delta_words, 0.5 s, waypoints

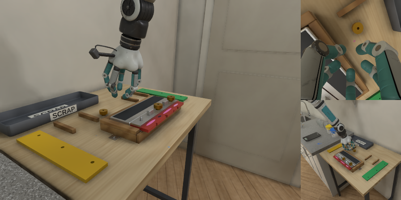R -97 162 568, -24 95 18, 42 -7 91, 39, tips 0 -27 147, 27 -8 147, 16 22 147, -17 22 147, -26 -9 147. Base. Camera 258, 1 32 95, 100 -3 0

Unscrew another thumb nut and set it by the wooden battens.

R right 66 up 8 near 14 tipnear 13 cw 49 tipleft 6 open 1t500500500i500500500m500500500r500500500l500500500 B499500500
